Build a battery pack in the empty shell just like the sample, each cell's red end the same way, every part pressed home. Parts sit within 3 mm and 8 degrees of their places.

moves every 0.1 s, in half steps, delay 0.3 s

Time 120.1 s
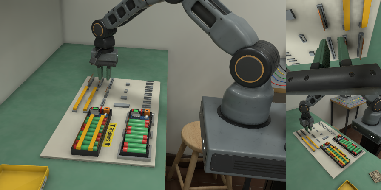C526 R461621533499600499400499508020e522529491

R496514511
hold
hold
hold
R498500498500500498500
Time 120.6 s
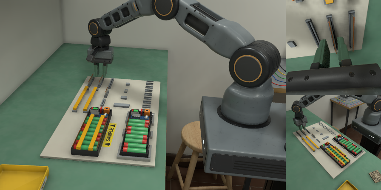C526 R457625545499600500400499507020e519541498

hold
R500504500500500500490
R502512500
R500518500
R500518498
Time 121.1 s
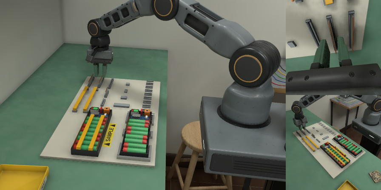C526 R457625545499600500400499507020e519542498

R500512498
hold
hold
R500500500500500500490
hold
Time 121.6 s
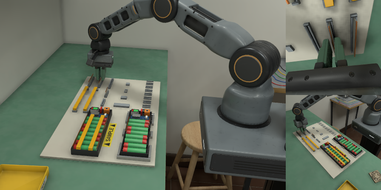C526 R457629545499600500400499508010e518543498

hold
hold
hold
hold
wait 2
R500482500
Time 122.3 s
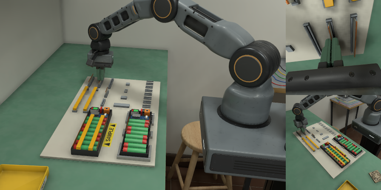C526 R457629545499600500400499508000e518543498

R503462496
R513452474
R525454448
R535468425498500500500
R542488412
R545498409
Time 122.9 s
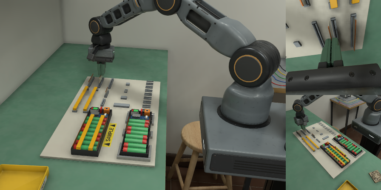C526 R460620539499600500400499508000e521532494

R545498407498500500500
R545498407
R545500407
R545500407496500499500
R545500407
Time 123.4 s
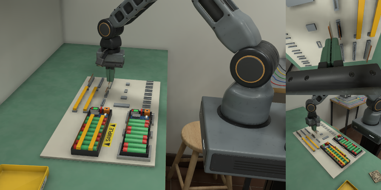C526 R472618514499600499400499508000e529515481

R545500409
R545500409498500500500
R545500409496500499500
R545500409
R543500409
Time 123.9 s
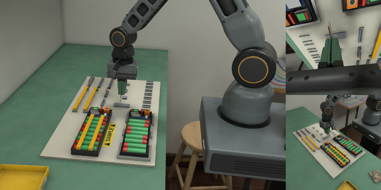C526 R484618488499600497400499508000e538505469

R543498407498500500500
R545498407496500499500
R544500411
R541504416
R535508425
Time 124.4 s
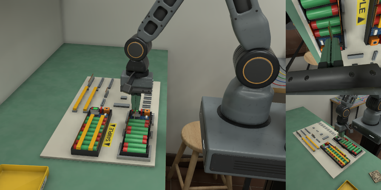C526 R496618462499600496400500508000e546499458

R522514449
R509518473
R502512490
R500504498498500500500
R500500500
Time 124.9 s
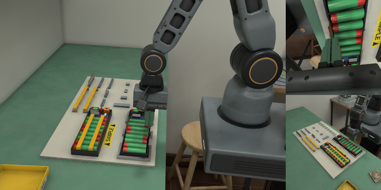C526 R504621446499600495400500508000e548499452

hold
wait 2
R500502500
R498506500
R498510500500500502500
R498512500
